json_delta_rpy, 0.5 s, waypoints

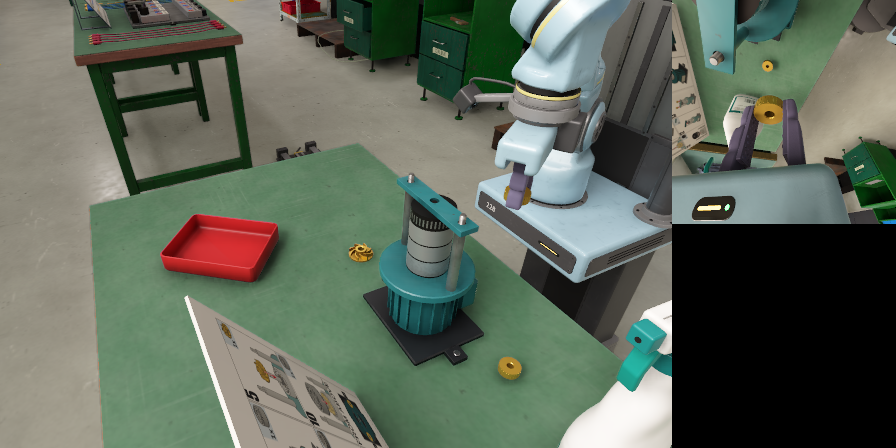R 506 297 1082, -1 0 -100, -86 -52 1, 27. Camera 901 626 1364, -33 -74 -58, -90 43 -2

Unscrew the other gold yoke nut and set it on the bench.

{"arm": {"position": {"x": -24.8, "y": 20.1, "z": -44.3}, "rotation": {"roll": -0.3, "pitch": -0.3, "yaw": -51.4}, "grip": 0.00}}
